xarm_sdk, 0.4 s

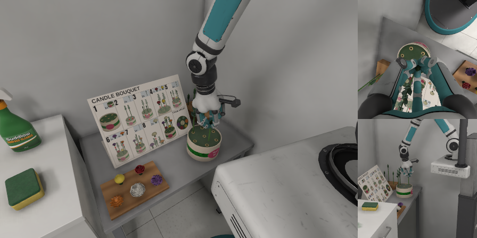R 455 41 209, -2 -26 -97, 31 92 -25, 8, tips 0 -10 146, 12 -4 146, 8 11 146, -7 9 146, -9 -3 146. Camera 20 334 628, 73 -27 -62, -33 -94 2
arm.set_servo_cartesian([455.5, 41.0, 208.7, -165.4, 3.3, 162.2])
arm.set_gripper_position(41)
arm.move_thumb(0.0, -10.4, 146.2)
arm.move_index(12.1, -3.8, 146.1)
arm.move_middle(8.2, 11.0, 145.9)
arm.move_ring(-6.6, 9.1, 146.2)
arm.move_little(-9.0, -2.7, 146.4)

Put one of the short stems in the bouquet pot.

arm.set_servo_cartesian([457.5, 40.7, 200.4, -166.4, 2.3, 162.1])
arm.set_gripper_position(0)
arm.move_thumb(0.0, 6.0, 136.1)
arm.move_index(-9.9, 4.0, 130.2)
arm.move_middle(-5.3, -8.1, 130.7)
arm.move_ring(7.7, -9.9, 130.2)
arm.move_little(13.6, 4.6, 129.5)
